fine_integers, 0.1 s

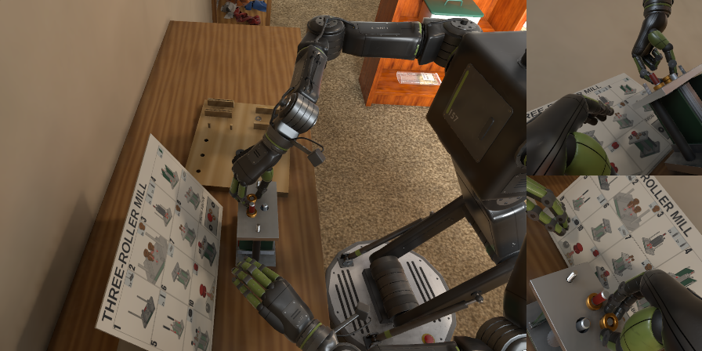R 571 21 159, 1 -1 -100, 94 34 1, 16, tips 15 31 124, 24 62 125, 6 62 125, -10 43 56, -22 42 51. L 581 207 107, 44 -67 -60, -42 43 -80, 96, tips 15 12 123, 21 -106 124, 4 -106 125, -13 -107 122, -28 -104 102. Base. Camera 668 555 839, -14 -65 -74, -99 16 5
57147,2084,15887,17914,25629,13,1593,1485,3090,12426,2385,6188,12471,628,6178,12525,-983,4292,5595,-2199,4180,5103,58111,20690,10660,-8919,24800,-12908,9600,1502,1200,12308,2110,-10568,12423,401,-10622,12529,-1254,-10689,12155,-2815,-10438,10222,0,0,0

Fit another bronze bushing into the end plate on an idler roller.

57226,2050,15667,17909,25630,7,111,1485,4290,12126,2285,5688,12371,628,5578,12325,-993,4315,5582,-2166,4182,5101,58109,20697,10660,-8917,24802,-12901,9600,1499,1194,12310,2112,-10563,12425,401,-10616,12531,-1257,-10692,12153,-2816,-10435,10224,2,7,2
